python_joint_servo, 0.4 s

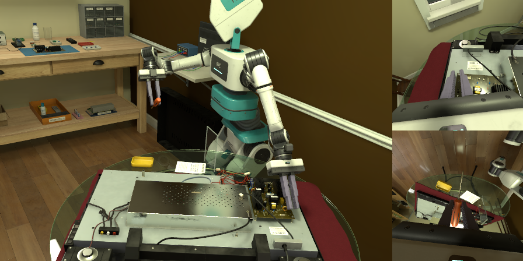R joints 70 22 -52 93 -93 89 153, 481 21 249, 0 57 -82, -100 -1 0, 26. L joints -44 138 -62 105 -15 -24 40, 177 796 121, 9 70 -71, 99 -13 0, 14. Torso joints 304. Base. Camera 923 1664 888, -34 -84 -42, -94 35 6
right.servo_j([1.217, 0.383, -0.901, 1.616, -1.617, 1.553, 2.668])
right.gripper.move(0.026)
left.servo_j([-0.764, 2.402, -1.086, 1.841, -0.264, -0.428, 0.698])
left.gripper.move(0.014)
torso.move(0.304)
base.move(0.000, 0.000, 0.000)

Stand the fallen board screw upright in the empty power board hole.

right.gripper.move(0.000)
left.servo_j([-0.770, 2.401, -1.080, 1.842, -0.260, -0.432, 0.695])
